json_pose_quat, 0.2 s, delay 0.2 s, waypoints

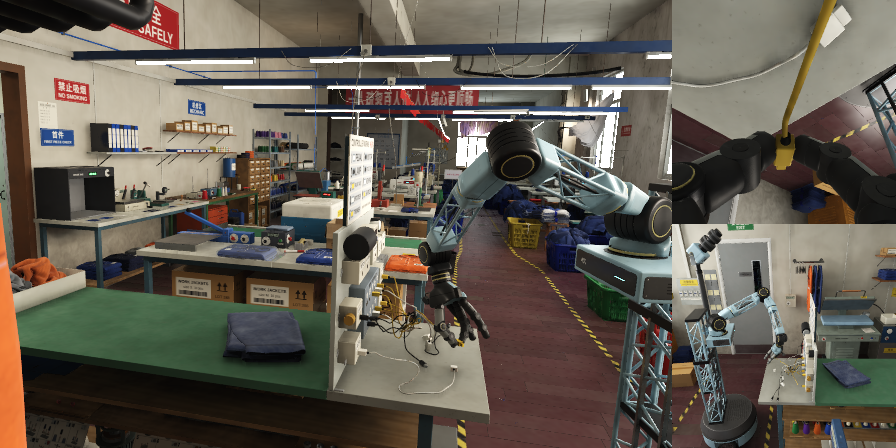R 553 -17 132, -25 37 -90, -83 -55 0, 7, tips 0 -16 175, 30 95 176, 0 14 178, -30 94 176. Base. Camera 876 1412 702, 4 -99 -15, -100 -5 3
{"arm": {"position": [0.553, -0.017, 0.132], "rotation": [0.106, -0.859, 0.460, 0.200], "gripper": 0.007, "thumb": [0.000, -0.016, 0.175], "index": [0.030, 0.095, 0.176], "middle": [0.000, 0.014, 0.178], "ring": [-0.030, 0.094, 0.176]}, "base": [0.000, 0.000, 0.000]}

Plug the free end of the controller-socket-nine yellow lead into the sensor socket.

{"arm": {"position": [0.564, 0.008, 0.133], "rotation": [0.117, -0.841, 0.489, 0.201], "gripper": 0.000, "thumb": [0.000, 0.005, 0.165], "middle": [0.000, -0.021, 0.159], "ring": [-0.030, 0.095, 0.176]}}
